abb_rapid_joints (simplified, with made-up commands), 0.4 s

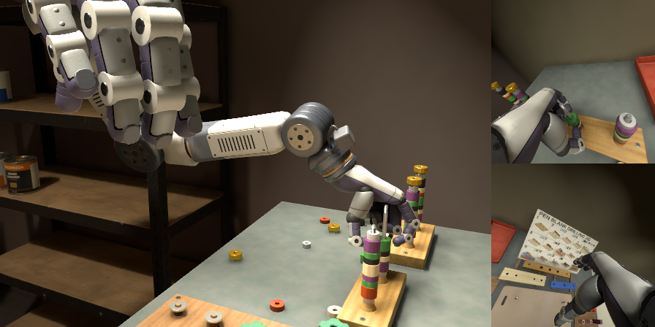R joints 79 6 -67 80 -140 94 -118, 633 53 355, 0 0 -100, 100 0 0, 96, tips 15 -12 123, 21 106 124, 4 106 125, -13 107 122, -28 104 102. L joints 6 28 18 87 13 -62 46, 539 540 75, 25 -17 -95, -56 -83 0, 19, tips 18 -22 107, 17 -70 108, 6 -43 67, -10 -42 58, -22 -41 53. Torso joints 855. Camera 870 -72 387, -70 67 -25, 69 72 0
T_ROB_R: MoveAbsJ [79.0,5.6,-66.6,80.2,-139.8,94.1,-117.7], v10, fine, tool0;
T_ROB_R: g_MoveTo 96.0;
T_ROB_R: Set_thumb [15.0,-12.0,123.1];
T_ROB_R: Set_index [21.1,105.6,124.2];
T_ROB_R: Set_middle [4.0,106.3,125.3];
T_ROB_R: Set_ring [-12.5,106.7,121.6];
T_ROB_R: Set_little [-28.1,104.4,102.2];
T_ROB_L: MoveAbsJ [6.0,27.7,18.3,87.0,12.7,-62.5,46.0], v10, fine, tool0;
T_ROB_L: g_MoveTo 19.2;
T_ROB_L: Set_thumb [17.5,-22.4,107.4];
T_ROB_L: Set_index [16.9,-69.8,107.6];
T_ROB_L: Set_middle [6.3,-43.4,66.8];
T_ROB_L: Set_ring [-10.4,-42.0,58.3];
T_ROB_L: Set_little [-22.2,-40.6,53.4];
Set_torso [854.7];

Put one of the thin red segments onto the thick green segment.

T_ROB_L: MoveAbsJ [5.6,27.8,18.5,87.5,12.9,-62.6,45.9], v10, fine, tool0;
T_ROB_L: g_MoveTo 18.2;
T_ROB_L: Set_thumb [17.3,-23.7,106.2];
T_ROB_L: Set_index [16.9,-69.3,107.4];
T_ROB_L: Set_middle [6.3,-43.4,72.6];
T_ROB_L: Set_ring [-10.3,-41.2,64.1];
T_ROB_L: Set_little [-21.3,-38.8,58.3];
